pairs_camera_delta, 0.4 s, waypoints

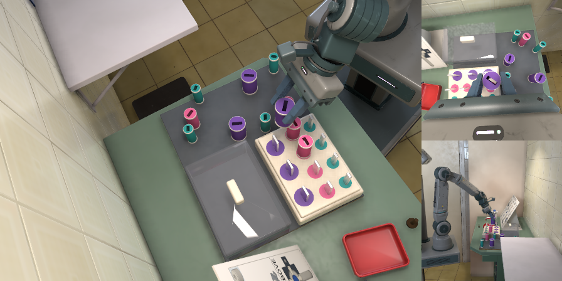R 140 -61 767, -36 57 74, -42 -81 42, 37. Camera 874, -13 -40 -91

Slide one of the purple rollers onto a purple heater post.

position x=+24 y=+92 z=-43 rotation rx=-3.9 ry=-10.2 rz=-23.7 grip=-37
